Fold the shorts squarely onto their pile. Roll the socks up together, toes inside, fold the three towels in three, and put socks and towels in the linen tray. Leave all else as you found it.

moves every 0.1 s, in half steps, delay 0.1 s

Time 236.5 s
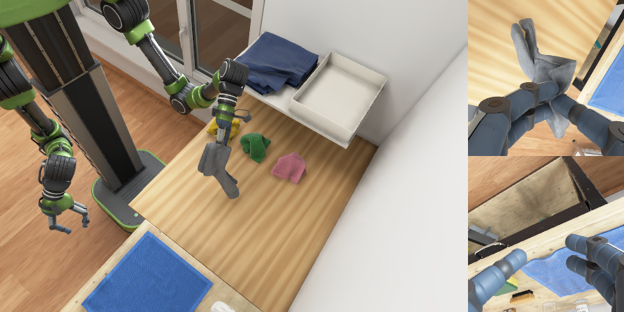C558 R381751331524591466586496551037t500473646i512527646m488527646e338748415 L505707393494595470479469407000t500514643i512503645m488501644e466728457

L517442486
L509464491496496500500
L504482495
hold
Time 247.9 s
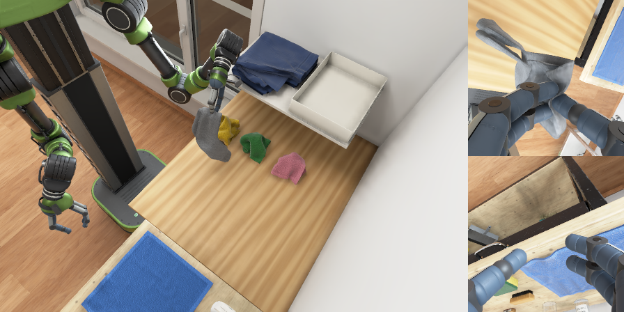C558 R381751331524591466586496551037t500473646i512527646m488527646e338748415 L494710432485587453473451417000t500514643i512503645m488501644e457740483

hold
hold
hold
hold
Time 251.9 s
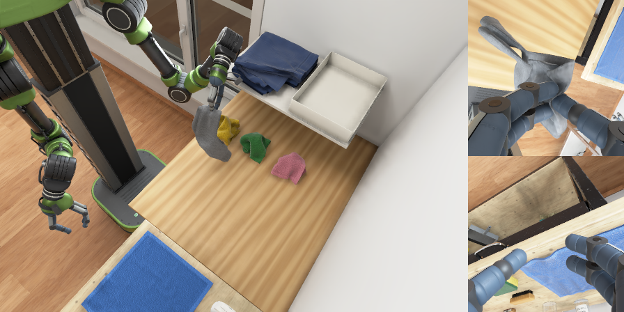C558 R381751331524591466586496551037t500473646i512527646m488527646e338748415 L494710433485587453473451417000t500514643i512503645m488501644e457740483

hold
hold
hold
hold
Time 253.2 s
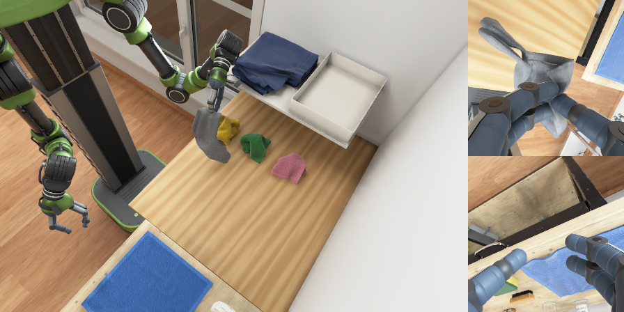C558 R381751331524591466586496551037t500473646i512527646m488527646e338748415 L493716431485587453473450417000t500514643i512503645m488501644e452742483

L490558462502498499500
L488554454
L486550451503496498500
L486544446
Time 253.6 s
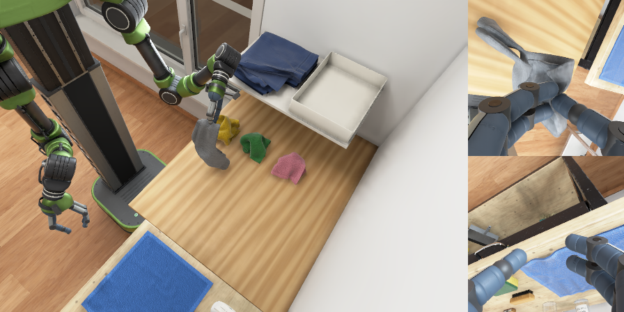C558 R381751331524591466586496551037t500473646i512527646m488527646e338748415 L492724425485587454473451417000t500514643i512503645m488501644e445745482

L483542445
L482542444501498497500
L482542444502496499500
L483544445
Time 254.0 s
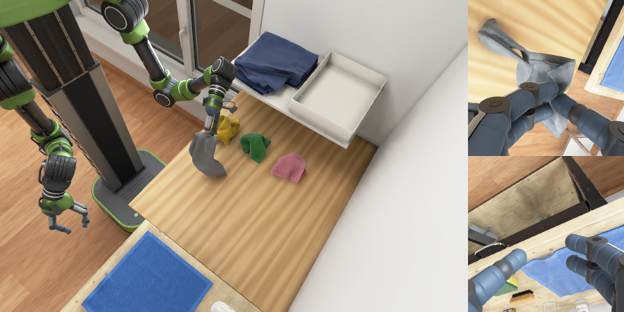C558 R381751331524591466586496551037t500473646i512527646m488527646e338748415 L490732415487588455474453416000t500514643i512503645m488501644e440746481

L484544447502496499500
L484546447
L484546447502496499500
L485546449
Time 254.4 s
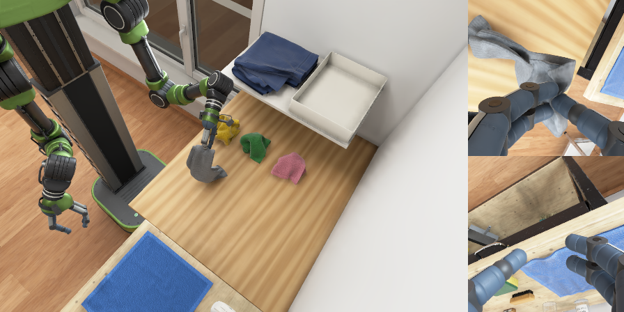C558 R381751331524591466586496551037t500473646i512527646m488527646e338748415 L488740406488589456476454415000t500514643i512503645m488501644e436747480

L485548449502496499500
L483548450
L483548450501498497500
L485548449501498497500
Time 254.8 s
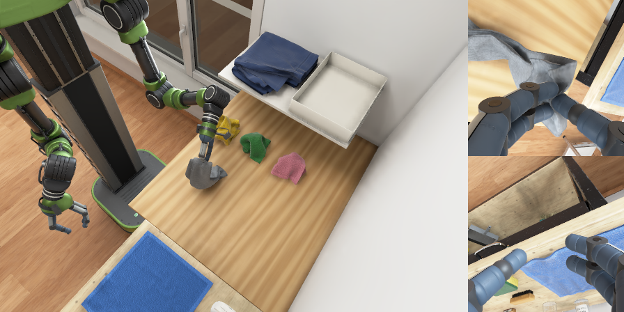C558 R381751331524591466586496551037t500473646i512527646m488527646e338748415 L485748397489589457477455414000t500514643i512503645m488501644e433747479

L485548449502496499500
L485548449
L485548449500496500500
L486548451
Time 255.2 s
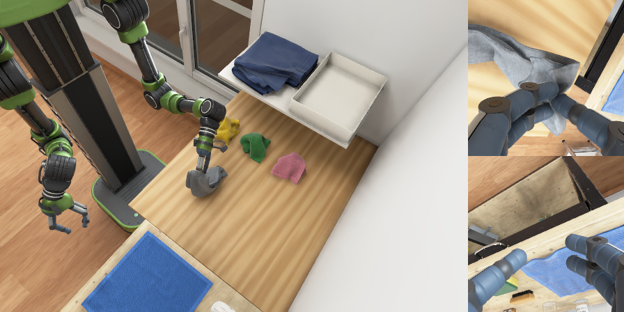C558 R381751331524591466586496551037t500473646i512527646m488527646e338748415 L483757388490590458478456413000t500514643i512503645m488501644e432747478

L486548451499496498500
L484550451
L484550451
L485550453500496500500
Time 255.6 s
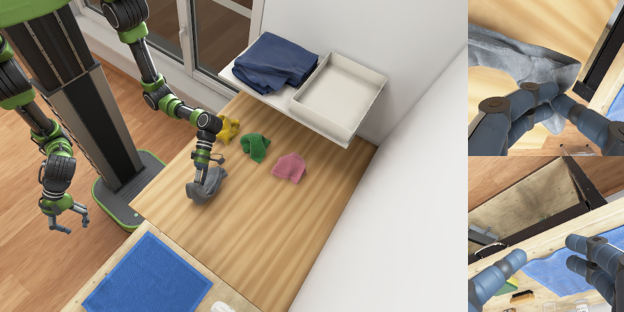C558 R381751331524591466586496551037t500473646i512527646m488527646e338748415 L481765379491590457480456412000t500514643i512503645m488501644e431747476

L487550452
L487552452500496500500
L486552455
L488544463
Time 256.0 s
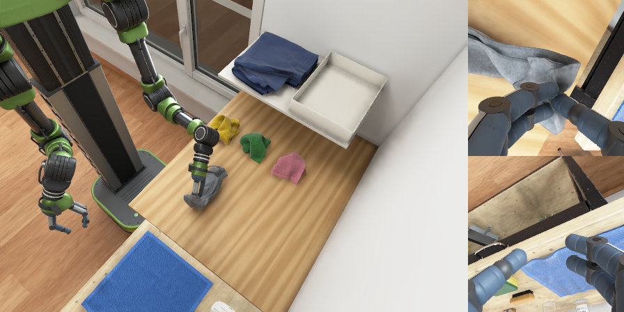C558 R381751331524591466586496551037t500473646i512527646m488527646e338748415 L479774371491590458481457412000t500514643i512503645m488501644e431747473

L491534471499498498500
L493520483
hold
hold
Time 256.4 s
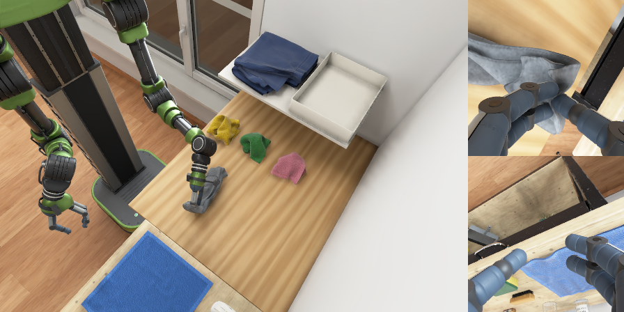C558 R381751331524591466586496551037t500473646i512527646m488527646e338748415 L478780366492590457482457412000t500514643i512503645m488501644e431746472

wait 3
L501498502
hold
hold
L501502497500496500500
L502508492500494500500
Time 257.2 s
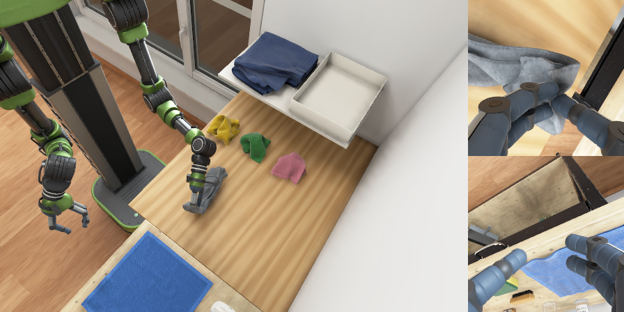C558 R381751331524591466586496551037t500473646i512527646m488527646e338748415 L478780366492590457482457412000t500514643i512503645m488501644e431746472

L504514482500488500500
L505520476500484500500
L505524472500482500500
L505526472498480501500
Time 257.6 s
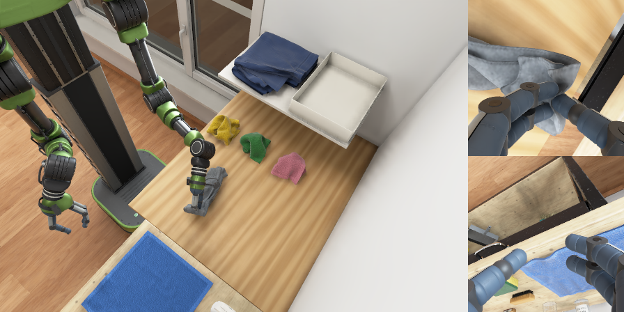C558 R381751331524591466586496551037t500473646i512527646m488527646e338748415 L479782362495590457488457411000t500514643i512503645m488501644e432746471

L505526472498480501500
L504524470500480500500
L504524470499480498500
L504524470499482498500
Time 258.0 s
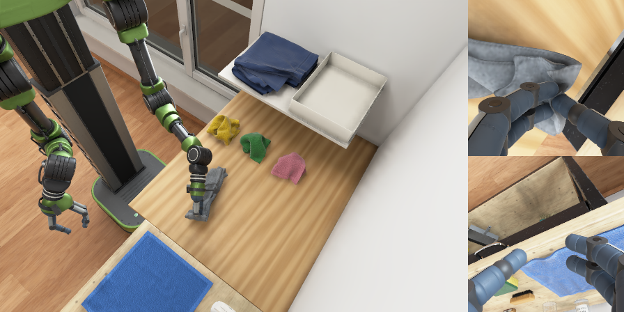C558 R381751331524591466586496551037t500473646i512527646m488527646e338748415 L480787357500590457499457410000t500514643i512503645m488501644e432745468

L502524471499482498500
L502522471500482500500
L501520474500484500500
L500514479500488500500
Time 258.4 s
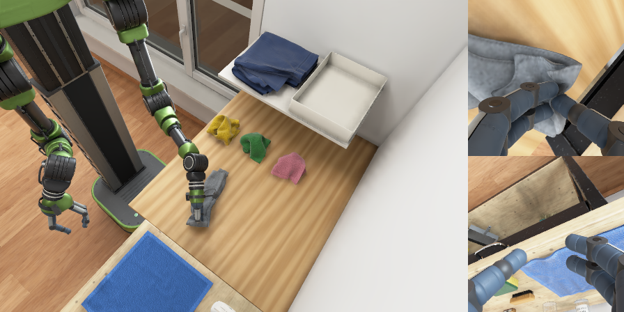C558 R381751331524591466586496551037t500473646i512527646m488527646e338748415 L481791352504590457508457410000t500514643i512503645m488501644e432745465

L500508488
hold
hold
hold
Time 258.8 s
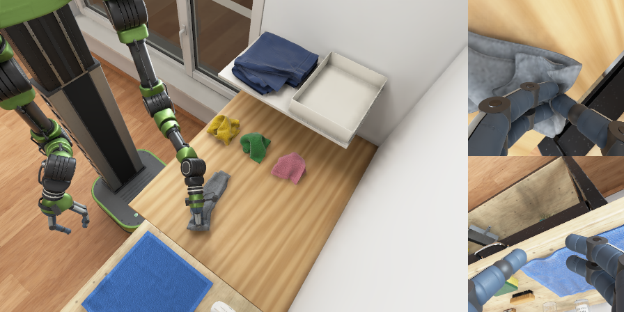C558 R381751331524591466586496551037t500473646i512527646m488527646e338748415 L481793350506590457512457411000t500514643i512503645m488501644e432744464

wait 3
L499496507496500500500
L498494513490502499500
L498494524486504499500
L497494531483506498500
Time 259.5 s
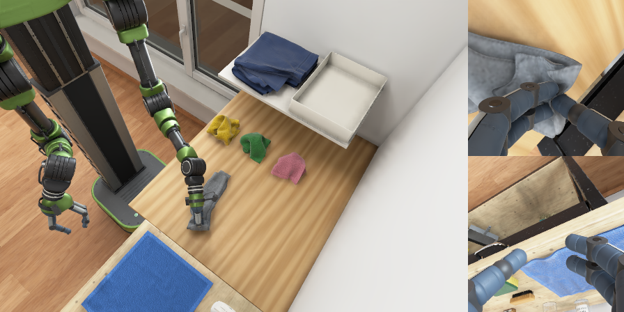C558 R381751331524591466586496551037t500473646i512527646m488527646e338748415 L481793351506589454511454412000t500514643i512503645m488501644e431745467

L497496536478508498500
L498498538476510498500
L498502538472510500500
L500506537469512499500
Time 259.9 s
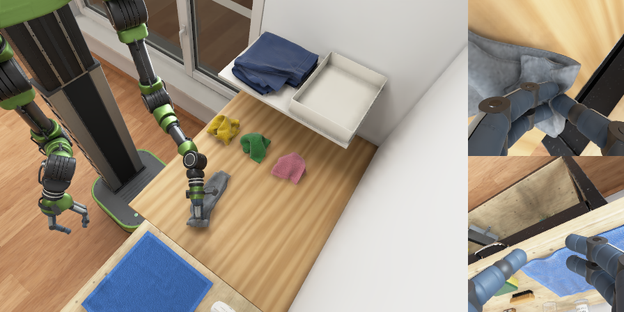C558 R381751331524591466586496551037t500473646i512527646m488527646e338748415 L481792356505583444506444418000t500514643i512503645m488501644e428747474

L500512537469512499500
L502514536469512499500
L501516534469510499500
L501518531470510500500
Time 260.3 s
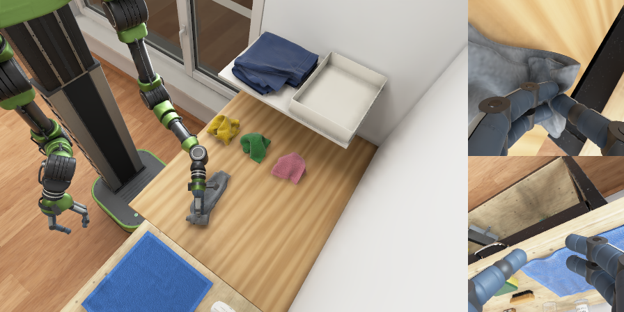C558 R381751331524591466586496551037t500473646i512527646m488527646e338748415 L481794362501572430500430428000t500514643i512503645m488501644e426748479

L500524528473508501500
L502524524475508500500
L502522520479506500500
L502516515484504500500
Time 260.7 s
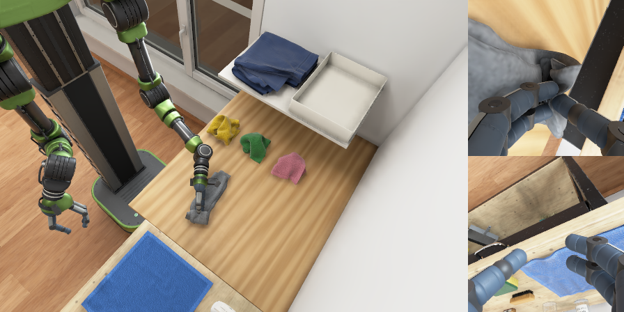C558 R381751331524591466586496551037t500473646i512527646m488527646e338748415 L481798366497560420497420440000t500514643i512503645m488501644e427748479

L500510509
hold
hold
hold
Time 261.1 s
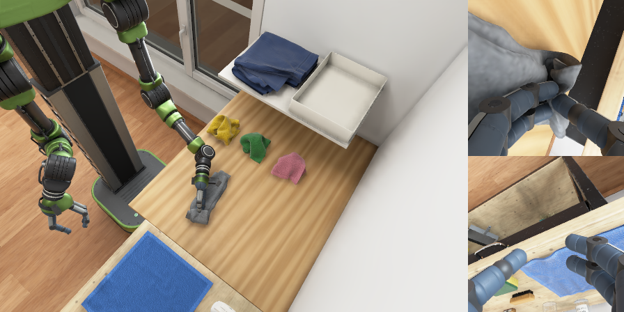C558 R381751331524591466586496551037t500473646i512527646m488527646e338748415 L481800367496556417496417444000t500514643i512503645m488501644e428748479

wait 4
L497498504513500499500t500476488i500519488
L497496506527500499500t500483492i500509493m500508494
L497496506537500497500t500497499i500490499m500491500
L498496505542500497500t500508502i500479501m500479502
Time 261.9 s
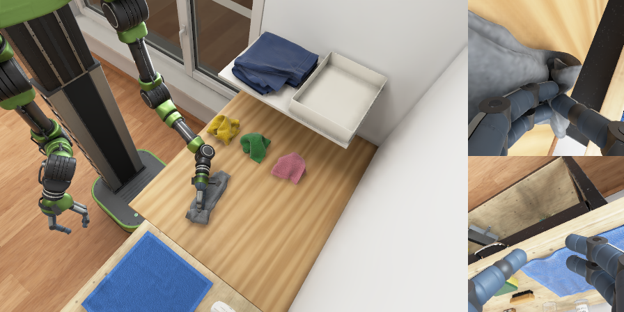C558 R381751331524591466586496551037t500473646i512527646m488527646e338748415 L481800368496563423496423437000t500514642i512502645m488500644e427748480

L500496504544500496500t500511504i500476502m500477503
L502496503545500495500t500512504i500477502m500481502
L502498503546498497500t500505502i500482501m500491501
L502500503548498496500t500501500i500487500m500496500
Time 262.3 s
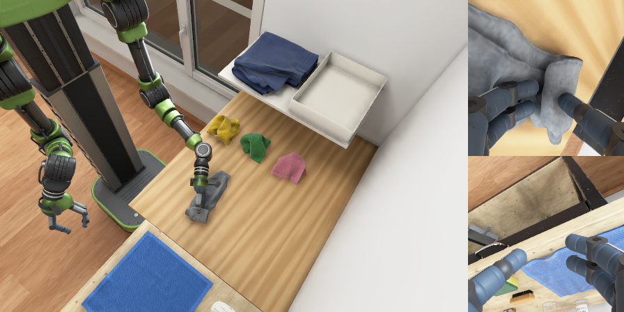C558 R381751331524591466586496551037t500473646i512527646m488527646e338748415 L481800369497581441494441419027t500523646i512479646m488479646e427748478

L500502504548498496500
L502502503548500496500i500494501
L501502502548498496500
L501502497548498496500i500498502
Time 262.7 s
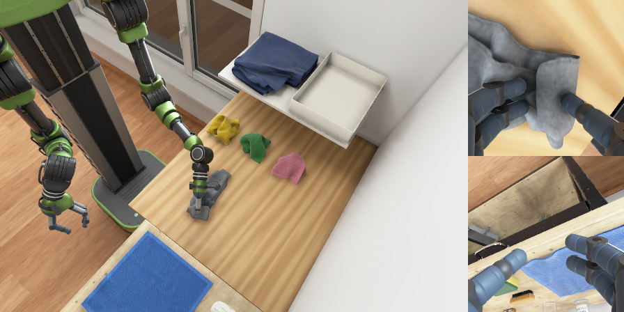C558 R381751331524591466586496551037t500473646i512527646m488527646e338748415 L481800369498594465494465406032t500523645i512472646m488476646e431746472

L500502496548498496500i500500501m500501500
L499502494546500497500i500501501
L499500498533500498500i500502501m500502500
L500498500i500502501
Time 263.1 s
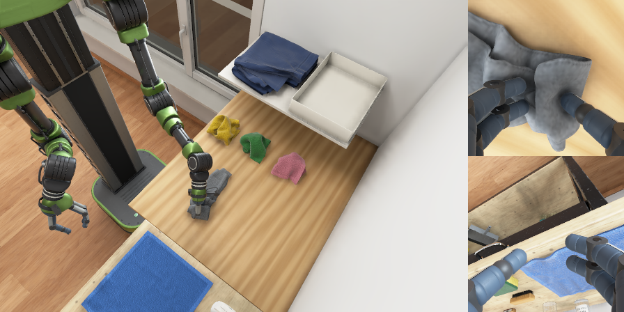C558 R381751331524591466586496551037t500473646i512527646m488527646e338748415 L481801369500600492494492401031t500523645i512473647m488477646e435743462

Li500503500
Li500503500
hold
Li500502500
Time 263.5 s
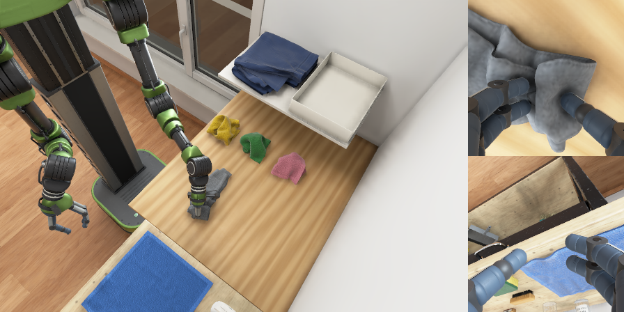C558 R381751331524591466586496551037t500473646i512527646m488527646e338748415 L481801369501600496494497400029t500523645i512477647m488478646e435743461

L500498500502500499500t500503500i500499500m500498500
L500494500504500500500i500499500
L498490501507500501500t500503500
L498484501511500499500
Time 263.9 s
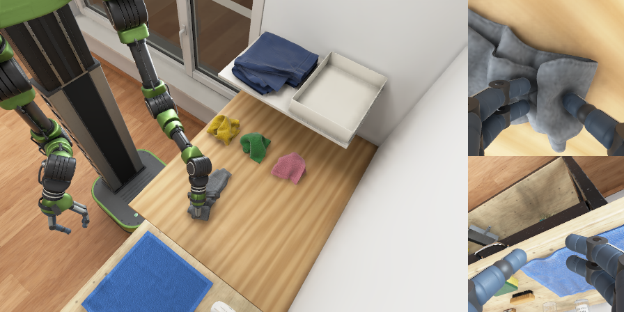C558 R381751331524591466586496551037t500473646i512527646m488527646e338748415 L481800369501600499494499400033t500526645i512476647m488477646e436742460

L498482501513500499500t500500501
L499480498513498499500t500499500
L499478498513498499500
L499478498515500498500
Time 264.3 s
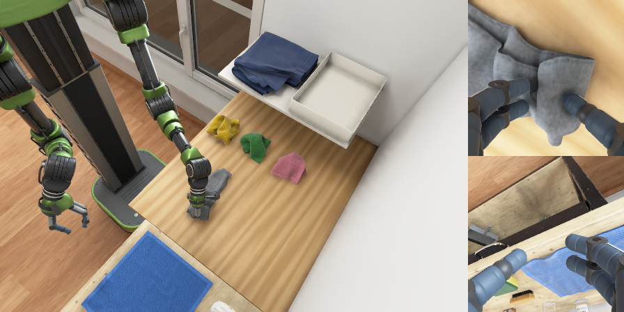C558 R381751331524591466586496551037t500473646i512527646m488527646e338748415 L481797369501600506495506400032t500525646i512476647m488476646e437741457

L500480500515500498500
L498482501512500500500
L498488501507500501500
hold
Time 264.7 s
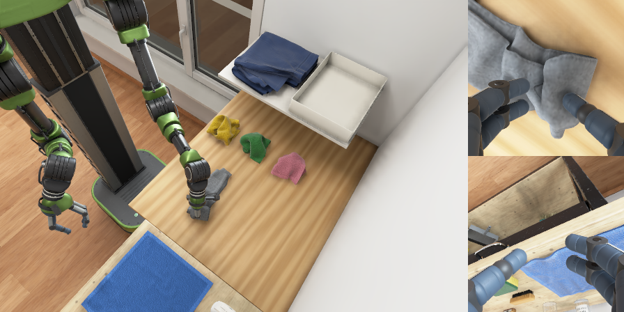C558 R381751331524591466586496551037t500473646i512527646m488527646e338748415 L481795369501599513495513401032t500525645i512476647m488476646e438739454

L501496502502500499500
L499498503
hold
hold
L498500497
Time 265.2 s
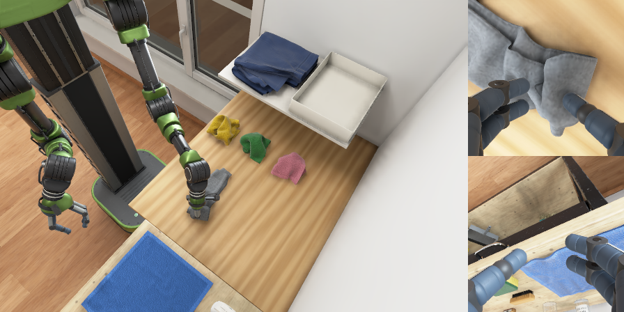C558 R381751331524591466586496551037t500473646i512527646m488527646e338748415 L481794369501599514495514401032t500525645i512476647m488476646e438739453

L496500489503500501500
L494500476504500500500
L491500468506500499500
L491502464509500500500
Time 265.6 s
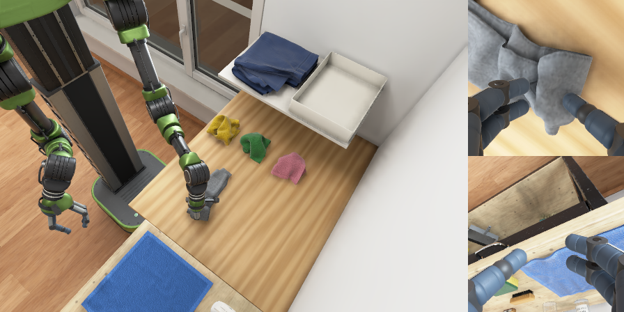C558 R381751331524591466586496551037t500473646i512527646m488527646e338748415 L480795365501599517495517402032t500525645i512476647m488476646e439737449

L491506464511500499500
L494514469513500499500
L494522478515500498500
L497530490515500498500
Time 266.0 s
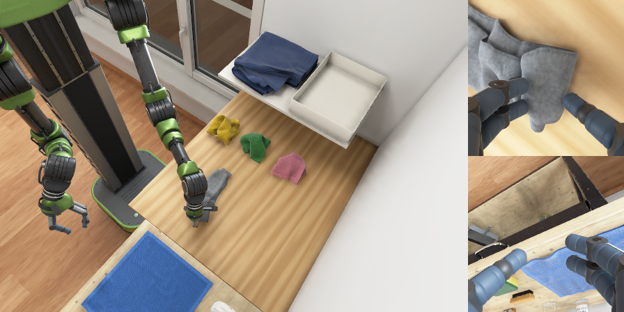C558 R381751331524591466586496551037t500473646i512527646m488527646e338748415 L479797360502597524495524403032t500525645i512476647m488476646e441731441

L498534497512500498500
L498532501509500500500
L499524503
L500514504
